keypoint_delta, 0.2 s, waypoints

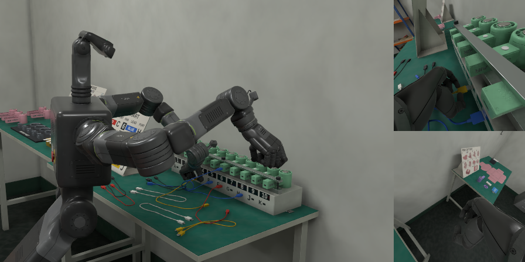R 208 453 1382, 5 96 29, 86 10 -50, 11, tips 17 29 106, 17 66 108, 6 43 74, -10 40 65, -21 39 60. L 11 751 2083, 30 91 28, 65 2 -76, 4, tips 17 -33 106, 18 -60 108, 6 -45 65, -10 -42 58, -21 -41 53. Base. Camera 776, 0 25 97, 100 -1 0

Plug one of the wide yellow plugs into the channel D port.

R500500500t500500499i500500500m500500500r500500500l500500500 L502500501497500505503500498t500499499i501504498m500500500r500499499l500500500 B500500500
